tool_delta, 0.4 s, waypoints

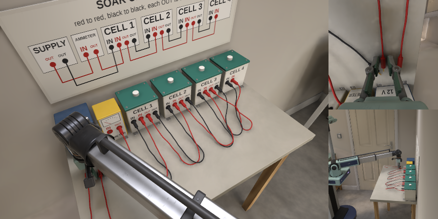R -250 609 314, 0 100 0, -93 0 -36, 22. Base. Camera 629, -4 72 70, 100 6 0

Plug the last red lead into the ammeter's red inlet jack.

R500500502500500500478
